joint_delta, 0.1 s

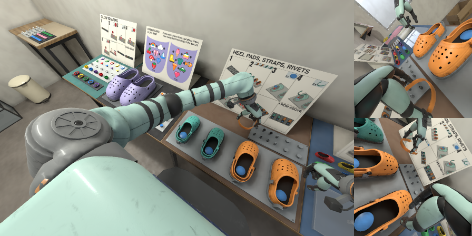R joints 80 87 -101 135 58 -54 76, 375 -263 119, -10 -13 -99, 91 39 -14, 12, tips 13 21 104, 13 54 105, 6 37 62. L joints 58 14 -38 65 96 -88 -23, 520 -33 88, 0 0 -100, -1 100 0, 47, tips 12 2 105, 12 -77 105, 6 -38 53. Torso joints 290. Base. Camera 94 41 595, 43 35 -83, 57 -82 -5

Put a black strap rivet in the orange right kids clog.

R496483507467466559414499t500502500i500502500m499500500 L500500500500500500500485t500488501i501512500m500500500 B500500500
